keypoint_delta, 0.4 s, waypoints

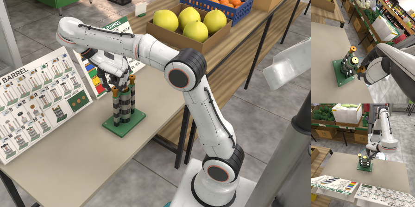R -121 724 882, 1 100 -1, 99 -1 10, 17, tips 22 40 176, 23 92 179, 9 64 90, -14 61 80, -31 60 72. Base. Camera 959, 4 67 74, 100 -6 0

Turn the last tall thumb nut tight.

R501499499502501479494501523t500497500i499503500m500497513r500496510l502495510 B500500500
